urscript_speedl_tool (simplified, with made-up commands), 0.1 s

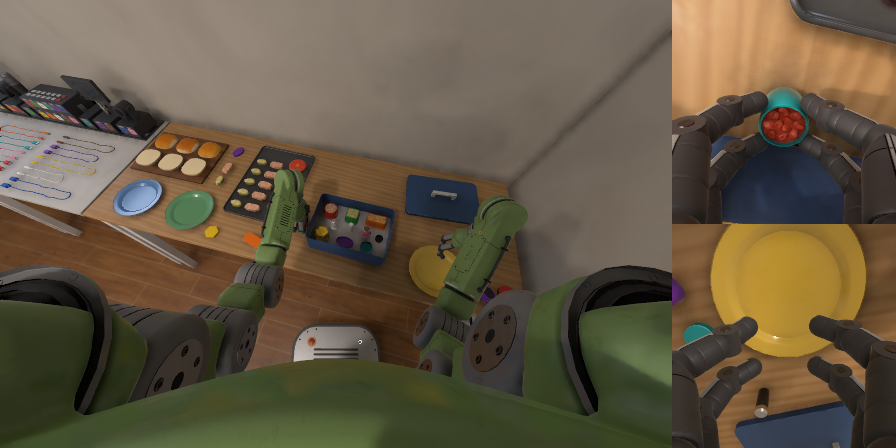R 386 696 277, 0 100 0, -90 0 44, 38, tips 19 -27 146, 18 27 146, -18 27 147, -18 -27 146. L -142 778 441, 0 100 0, 11 0 99, 24, tips 18 20 147, 18 -20 147, -18 -20 147, -18 20 147. Base. Head 0 60. Camera 820, 0 87 49, 100 0 0

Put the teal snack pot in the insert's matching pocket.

right: speedl(in_tool([0.000, 0.000, 0.000, 0.00, 0.00, 0.00]), a=5)
right: rq_move(178)
right: set_thumb([0.000, 0.000, 0.000])
right: set_index([0.000, 0.000, 0.000])
right: set_middle([0.000, 0.000, 0.000])
right: set_ring([0.000, 0.000, 0.000])
left: speedl(in_tool([0.000, 0.000, 0.000, 0.00, 0.00, 0.00]), a=5)
left: rq_move(242)
left: set_thumb([0.000, -0.002, -0.013])
left: set_index([0.000, 0.013, -0.018])
left: set_middle([0.000, 0.008, -0.013])
left: set_ring([0.000, -0.013, -0.013])
set_base([0.000, 0.000, 0.00])
set_head([0.00, 0.00])
